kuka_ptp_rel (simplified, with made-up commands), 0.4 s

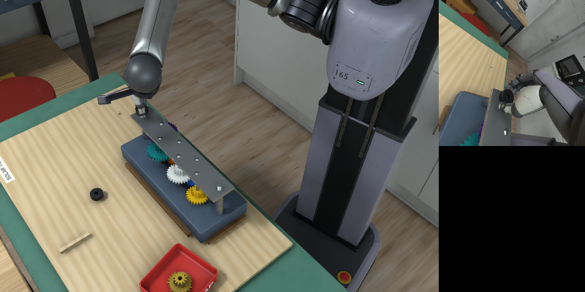R joints 135 55 29 99 -83 -102 158, 413 -369 1011, 0 0 -100, -64 -77 0, 25, tips 13 20 105, 21 58 105, 5 57 105, -8 36 47. Torso joints 815. Base. Camera 928 239 1730, -54 -40 -74, -60 80 1

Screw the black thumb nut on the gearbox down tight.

PTP_REL {A1 9.08, A2 3.13, A3 -7.13, A4 10.97, A5 -12.03, A6 6.61, A7 -15.21}
GRIP(34.3)
SET_thumb({thumb_x 0.4, thumb_y -5.8, thumb_z 0.3})
SET_index({index_x 0.2, index_y 4.5, index_z 0.3})
SET_middle({middle_x 0.0, middle_y 4.9, middle_z 0.3})
SET_ring({ring_x 0.0, ring_y -0.5, ring_z 1.0})
